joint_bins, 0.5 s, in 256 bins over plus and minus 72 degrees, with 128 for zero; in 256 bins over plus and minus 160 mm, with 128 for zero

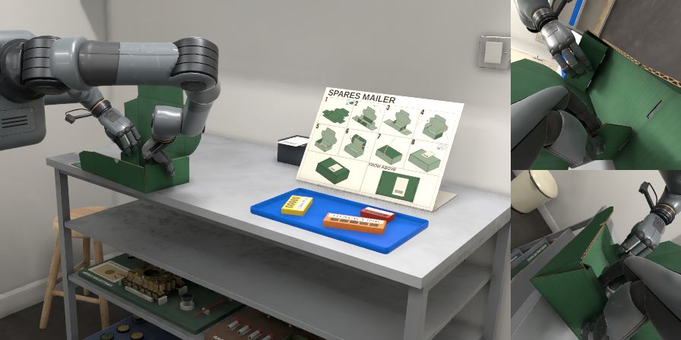R joints 72 74 -97 111 -89 11 130, 503 -90 846, 50 2 -87, 6 100 5, 38, tips 16 20 123, 26 73 124, 6 75 123, -15 73 121. L joints 25 56 -36 119 72 -53 -53, 546 119 858, 44 -4 -90, 5 100 -2, 0, tips 17 -39 122, 24 -52 123, 6 -52 124, -13 -51 120. Torso joints 621. Base. Camera -570 -1278 1307, 75 60 -28, 63 -78 2

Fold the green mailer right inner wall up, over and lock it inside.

134 130 116 129 113 110 135 28 129 135 127 128 122 127 128 123 128 128 125 128 128 128 128 128 128 128 128 0 128 128 128 128 128 128 128 128 128 128 128 128 128 128 128 128
